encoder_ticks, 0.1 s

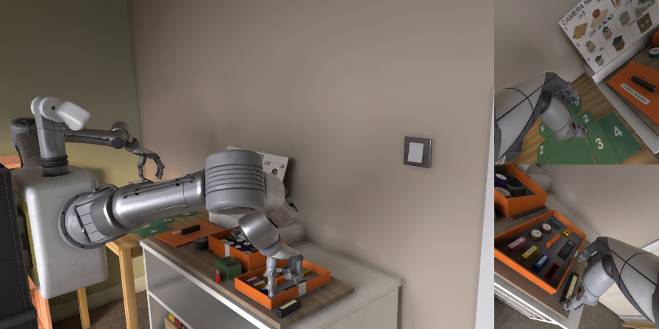R joints 102 95 -119 122 -118 37 -120, 506 -360 89, -1 1 -100, 100 7 -1, 60, tips 10 -2 134, 16 103 136, 7 47 80, -11 43 71. L joints 42 111 -44 119 90 -46 29, 548 521 236, 0 0 -100, -100 7 0, 54, tips 13 -16 134, 25 -86 135, 6 -86 135, -11 -87 131. Torso joints 628. Base. Camera -212 -1167 665, 59 78 -21, 79 -61 -4
3208,3127,697,3440,702,2467,678,60,10,-2,134,16,103,136,7,47,80,-11,43,71,2530,3309,1548,3403,3067,1524,2383,54,13,-16,134,25,-86,135,6,-86,135,-11,-87,131,628,0,0,2048

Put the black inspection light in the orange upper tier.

3184,3138,691,3429,676,2435,668,60,10,-1,134,16,103,136,7,47,81,-11,44,71,2530,3308,1548,3403,3066,1523,2383,54,13,-15,133,25,-86,135,6,-86,135,-11,-87,131,628,0,0,2048
